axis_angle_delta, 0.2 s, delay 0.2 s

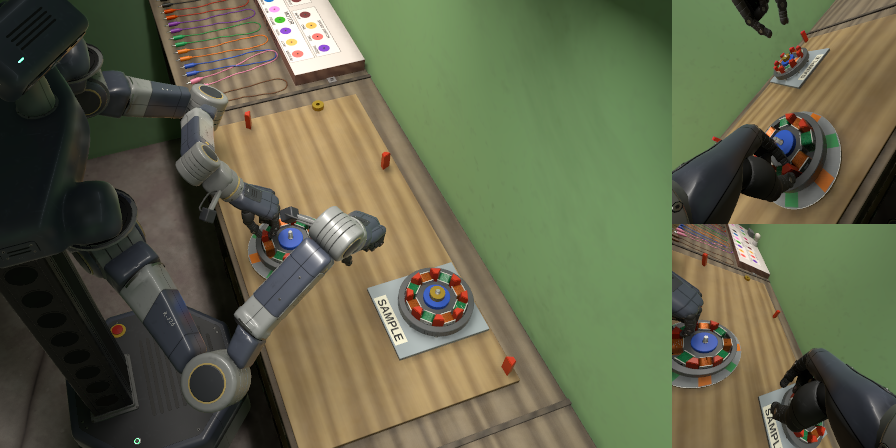R 504 -280 998, 0 1 -100, 71 71 0, 12, tips 15 28 124, 15 67 125, 7 43 74, -10 40 66, -21 39 60. L 373 -80 874, 2 0 -100, -93 37 -2, 2, tips 15 -36 124, 16 -60 126, 7 -45 63, -10 -42 56, -22 -41 51. Base. Camera 221 -947 2011, 22 58 -79, 94 -34 0

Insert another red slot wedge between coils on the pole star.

right gripper: 1.2; thumb: 0.0 0.0 0.0; index: 0.0 0.0 0.0; middle: 0.0 0.0 0.0; ring: 0.0 0.0 0.0; little: 0.0 0.0 -0.1
left position: 0.0 -0.1 -0.3; rotation: -0.56 -0.71 0.43 0.1; gripper: 0.0; thumb: 0.1 -1.3 -0.4; index: 0.2 1.2 -0.4; ring: 0.0 0.0 0.0; little: 0.0 0.0 0.0
base: 0.0 0.0 0.0
